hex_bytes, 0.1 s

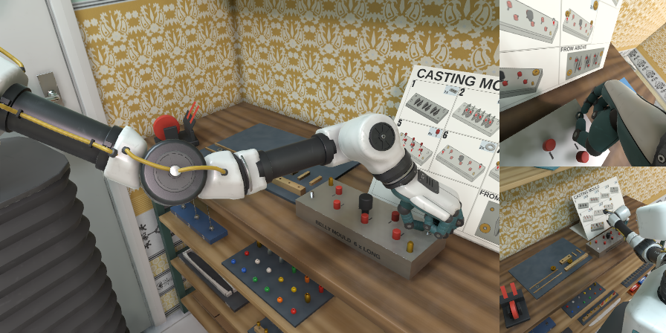R 270 474 555, 4 100 6, 93 -2 -36, 3, tips 18 33 107, 19 58 108, 6 44 66, -10 42 59, -22 41 53. Base. Camera 522, -5 48 87, 99 10 0

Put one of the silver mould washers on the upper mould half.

7FB802813800800800FFF800800800800800800800800800800800800800800800800800800
